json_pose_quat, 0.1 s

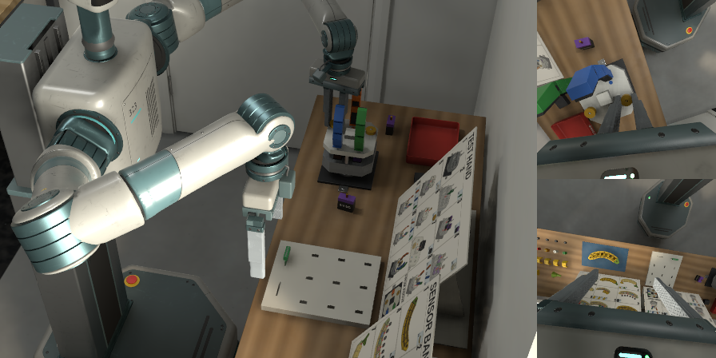R 483 -360 415, 0 0 -100, 0 100 0, 128. L 501 328 130, 0 0 -100, -97 24 0, 24. Base. Camera 702 -1270 1435, -17 71 -68, 98 22 -1
{"right": {"position": [0.483, -0.360, 0.415], "rotation": [0.001, 0.000, -1.000, 0.000], "gripper": 0.128}, "left": {"position": [0.501, 0.328, 0.130], "rotation": [0.001, -0.618, 0.786, -0.002], "gripper": 0.024}, "base": [0.000, 0.000, 0.000]}

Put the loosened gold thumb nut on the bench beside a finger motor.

{"right": {"rotation": [0.000, 0.001, -1.000, 0.000]}, "left": {"position": [0.501, 0.329, 0.130], "rotation": [0.001, -0.623, 0.782, -0.003], "gripper": 0.000}}
